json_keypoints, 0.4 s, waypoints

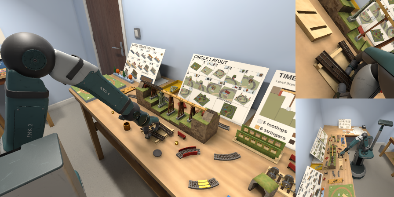R 144 -463 2, -10 -3 -99, 29 -96 0, 11, tips 17 27 106, 18 64 107, 7 43 71. Base. Camera -361 -154 562, 74 -43 -51, -53 -84 -7
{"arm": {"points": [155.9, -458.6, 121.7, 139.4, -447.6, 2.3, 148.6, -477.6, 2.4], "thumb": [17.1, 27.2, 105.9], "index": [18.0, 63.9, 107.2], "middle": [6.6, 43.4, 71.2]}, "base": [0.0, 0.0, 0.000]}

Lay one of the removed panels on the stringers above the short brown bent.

{"arm": {"points": [155.9, -458.7, 136.4, 141.0, -453.1, 17.0, 146.9, -472.3, 17.1], "thumb": [18.2, 32.2, 104.6], "index": [19.0, 58.0, 105.2], "middle": [6.6, 43.4, 66.5]}, "base": [-0.2, 0.0, 0.000]}
